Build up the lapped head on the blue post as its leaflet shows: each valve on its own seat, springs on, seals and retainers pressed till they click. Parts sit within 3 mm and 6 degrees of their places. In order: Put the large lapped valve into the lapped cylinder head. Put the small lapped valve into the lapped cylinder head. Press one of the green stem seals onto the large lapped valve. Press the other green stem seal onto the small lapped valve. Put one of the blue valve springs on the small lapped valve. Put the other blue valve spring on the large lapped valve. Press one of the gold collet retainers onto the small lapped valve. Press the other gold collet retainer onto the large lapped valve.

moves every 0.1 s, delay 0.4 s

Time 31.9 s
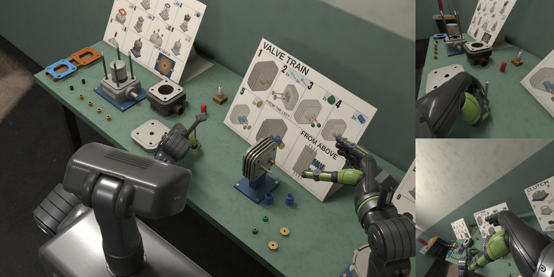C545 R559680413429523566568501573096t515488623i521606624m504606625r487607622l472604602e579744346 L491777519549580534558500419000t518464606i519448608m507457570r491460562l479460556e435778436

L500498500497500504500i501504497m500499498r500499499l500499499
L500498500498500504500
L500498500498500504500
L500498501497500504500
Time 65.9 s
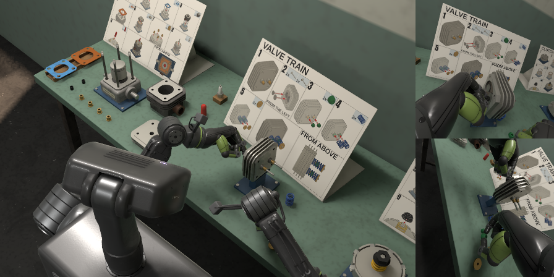C545 R536770439517598495506504600003t517533606i518559608m507544568r490541560l478541554e566754361 L527751480570556456447499415000t521456580i517452624m506456574r490460566l478461560e435774443

R508492503497512514500
R508493504497512514500
R508493504497511514500 Li499498501
R508493504497511514500 Li499499500
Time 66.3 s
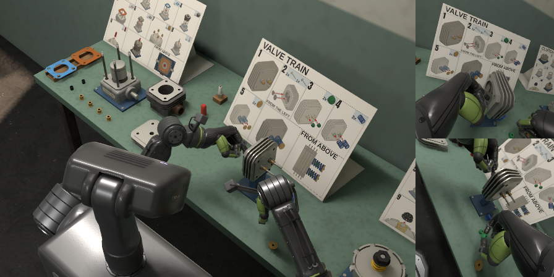C545 R538766441492599489523513597003t517533606i518559608m507544568r490541560l478541554e565754363 L527751480570556456447499415000t521456580i517450625m506456574r490460566l478461560e435774443

R508493505497511514500 Li500501500
R508494505497511514500e504494501 Li500502499
R507494504497511514500e508491499
R508494504497512514500e505494500
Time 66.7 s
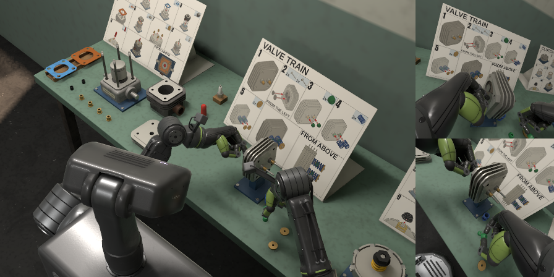C545 R540764443472595487534522591003t517533606i518559608m507544568r490541560l478541554e563754365 L527751480570556456447499415000t521456580i517449625m506456574r490460566l478461560e435774443

R508494504497512514500 Li499499501
R507494504497511514500 Li499498501
R507495504497511514500 Li500501500
R507495505497511514500e502498500 Li501505498
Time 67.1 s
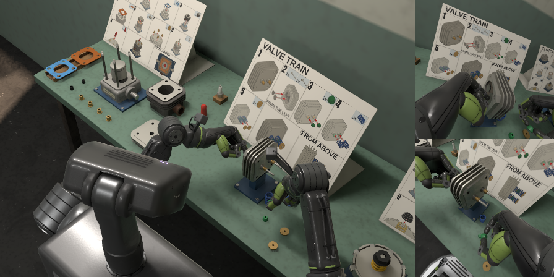C545 R543761446448585490543536582003t517533606i518559608m507544568r490541560l478541554e564752366 L527751480570556456447499415000t521456580i517449625m506456574r490460566l478461560e435773443

R507495505497511515500e505496498 Li501506498
R507495505497511514500e503498498
R506496504497511514500e499501500 Li501505499
R505496504497512514500 Li501505498
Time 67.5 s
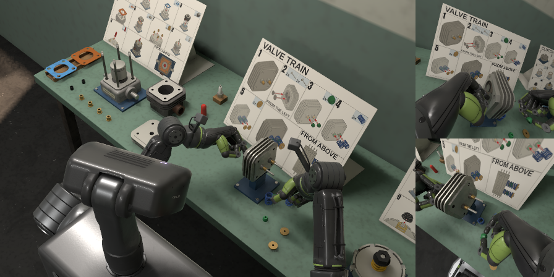C545 R545759448432573496547548574003t517533606i518559608m507544568r490541560l478541554e564752366 L527751480570556456447500415000t521456580i517448626m506456574r490460566l478461560e435773443

R504496504497512514500 Li500504499
R504496504497511514500e500501498
R503496505497511514500e504499496 Li500501499
R503496505497511514500e502501497 Li500501500
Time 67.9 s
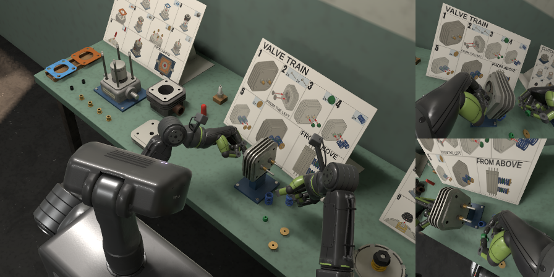C545 R548756452417555507547563562003t517533606i518559608m507544568r490541560l478541554e565751366 L527751480570556456448499415000t521456580i517453624m506456574r490460566l478461560e435774443

R503496504497511515500 Li500502499
R501496504498511514500
R500497504498510513500
R499498502498508510500
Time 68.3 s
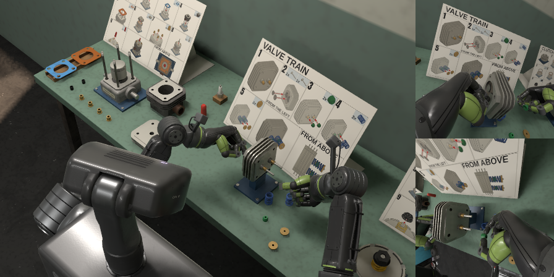C545 R549755455409537520542575551003t517533606i518559608m507544568r490541560l478541554e565752365 L527751480570556456448500415000t521456580i518454624m506456574r490460566l478461560e435774443

R500498501498506507500
R500499500499503504500
hold
hold
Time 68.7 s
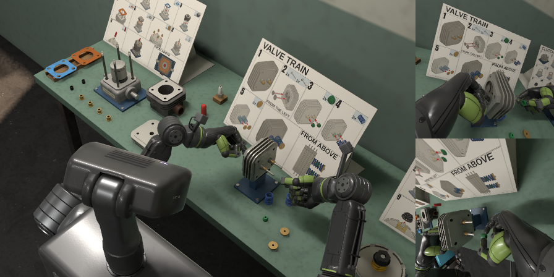C545 R549753458408519533533585542003t517533606i518559608m507544568r490541560l478541554e563754365 L527751480570556456448500415000t521456580i518454624m506456574r490460566l478461560e435774443

hold
R493499505500499499500e502494503
R487499511e504490506 Li500503499
R488499510499500499500e503491506
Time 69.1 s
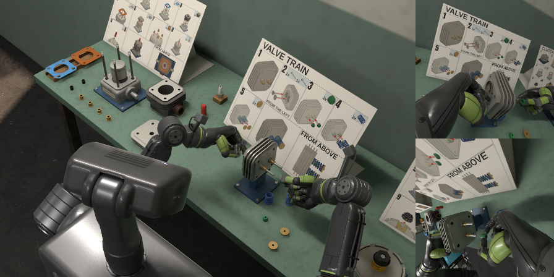C545 R549753458408515536530587540003t517533606i518559608m507544568r490541560l478541554e562756365 L527751480570556456448500415000t521456580i518454624m506456574r490460566l478461560e435774443

R491499507e502494505 Li501504498
R492498506e502495504 Li500503499
R492499506e501496504 Li501503498
R492499507e499496506 Li500503499
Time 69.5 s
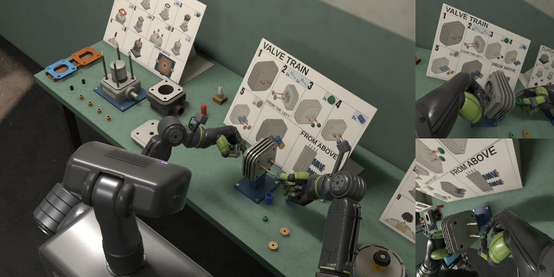C545 R546753461408516535531587540003t517533606i518559608m507544568r490541560l478541554e563754366 L527751480570556456448500415000t521456580i518454624m506456574r490460566l478461560e435773443

R491499507
R494499504
Li500500499
Li500501499
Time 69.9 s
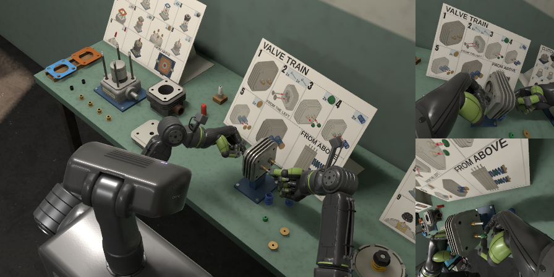C545 R542753465408517536531587539003t517533606i518559608m507544568r490541560l478541554e564752367 L527751480570556456448499415000t521456580i518456623m506456574r490460566l478461560e435774443

Li500500499
Li500499500
Rt500501500i500499500
Rt500499500i500501500 Li499498501
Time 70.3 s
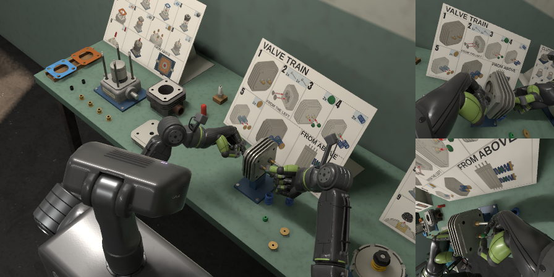C545 R540753467408517536531587539003t517533606i518559608m507544567r490541560l478541554e563751369 L527751480570556456448499415000t521456580i518456623m506456574r490460566l478461560e435774443

Rt500496500i500503500 Li500503499
Rt500494500i500505500 Li500501500
Ri499507500m500500502r500500502l500500502 Li500502499
Rt500498500i499505500m500500505r500499503 Li501503499
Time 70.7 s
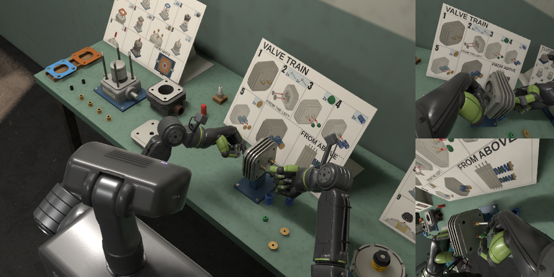C545 R540753467408517536531587539003t517533606i518559608m507544567r490541560l478541554e563751369 L527751480570556456447499415000t521456580i518455623m506456574r490460566l478461560e435774443

Rm500500506r500498503 Li501504498
Rm500500506r500499503l500500502
R499498498501502501500 Li501505498
R499498497502505502500m499500504e503504492
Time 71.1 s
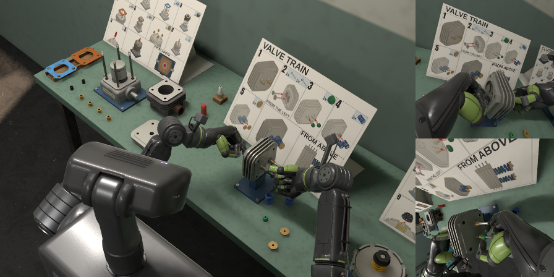C545 R540753467408517536531587539012t517527606i518565608m506544568r490541561l478540555e563751369 L527751480570556456447499415000t521456580i518455623m506456574r490460566l478461560e435774443

R499499497502506502500r500501502l501499502 Li501506498
R499499497502506502500m500500503 Li501506497
R500498497502507502500 Li501506497
R500498496502507502500 Li500506497
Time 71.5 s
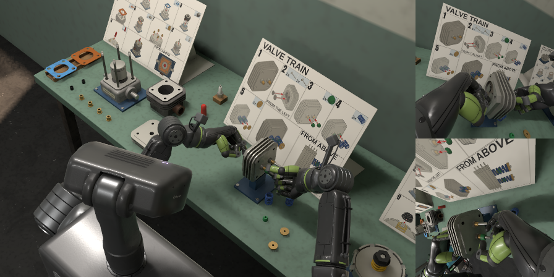C545 R541753467409517537531587539012t518527606i517566608m507543573r490539564l478540557e563751368 L527751480570556456448499415000t521456580i518456622m506456574r490460566l478461560e435774443

R501499496502507502500 Li499502499
R502499496502507502500m500500499 Li499501499
R501499497502507502500m500500498 Li500503499
R501499497502506502500 Li501502499
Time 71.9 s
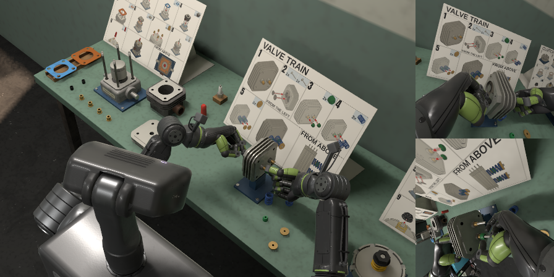C545 R541753466412513546533587538013t518527606i517567608m506543576r490540566l479540559e563755364 L527751480570556456448499415000t521456580i520461621m506456574r490460566l478461560e435774443

R501500497501506502500
R501500497501507502500 Li500503498
R501499497502507502500 Li500502498
R501499497502506502500
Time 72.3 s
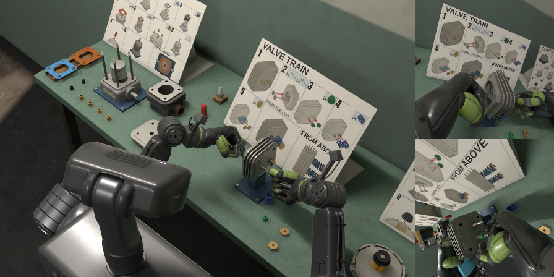C545 R541752466418509556534586537013t518527606i517567608m506543575r490540566l479539559e562758360 L527751480570556456447499415000t521457580i519462620m506456574r490460566l478461560e435773443

Li499499500
Li498499501
R500498498
Rt500505500i501495500
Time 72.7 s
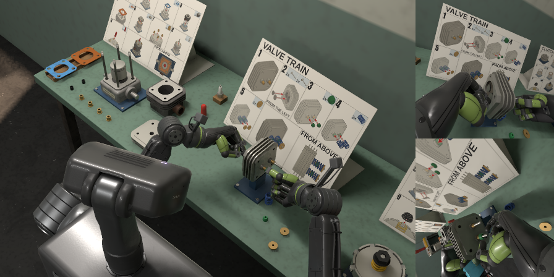C545 R542752465423505564535587535013t518527606i517567608m506543575r490540566l479539559e561761357 L527751480570556456447499415000t521456580i519461621m506456574r490460566l478461560e435773443

Li499499500
Ri501495500
Rt500502500i500494500 Li498498501
hold
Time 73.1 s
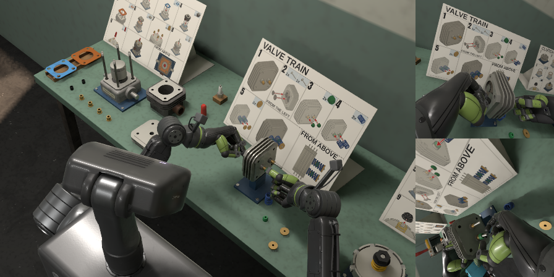C545 R542752465424504565535587535012t518528606i517566608m506543575r490540566l479539559e560762356 L527751480570556456447499415000t521456580i519460621m506456574r490460566l478461560e435773443

Rt500502500 Li498497501
Rt500502500 Li498498500
Rt500503500
Ri500499499 Li498499500
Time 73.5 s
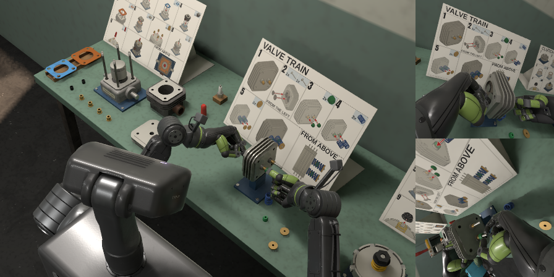C545 R542752465424504565535587535004t518533606i518559608m506543575r490540566l479539559e560762356 L527751480570556456447499415000t521456580i518459622m506456574r490460566l478461560e435773443

Rt500501499i500496498m500500499r500500499 Li498498500
Rt500503498i501494497m500500497r500500497l500500498 Li498497500
Rt501506496i502492496m500500497
R499499500t501505497m500500497r500500497l501500497 Li497496501
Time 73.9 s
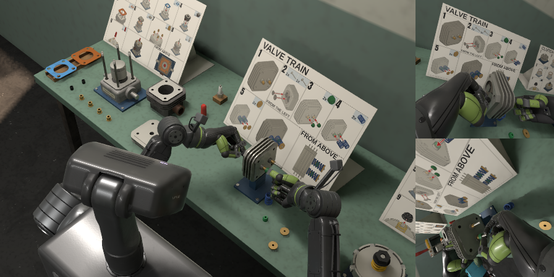C545 R542752465424504565535587535000t517535606i518558608m506543575r490540566l479539559e560762356 L527751480570556456447499415000t521457581i518457623m506456574r490460566l478461560e435773443

R497499503t501505498i501493497m500500497r500500497
R494499505t500504499m500500497l501500498 Li497495501
R492499506t500503499i500495498m500500497r500500497l500500498 Li496495501
R491499507t500502499m500500497l500500498 Li496495501
